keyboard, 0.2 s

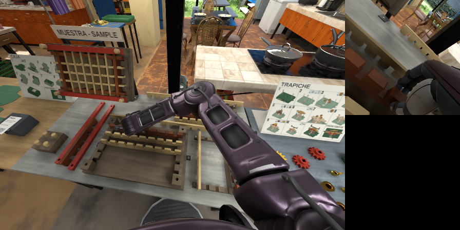R -144 536 354, 1 100 0, 16 -1 99, 16, tips 13 24 105, 21 52 106, 5 53 105, -8 36 47, -18 35 43. Base. Camera 605, 0 76 64, 100 0 0

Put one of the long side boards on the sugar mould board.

> a1 r7 z11 thumb 0 -2 0 index -1 4 0 middle 0 4 0 ring 0 -1 3 little 0 -2 3
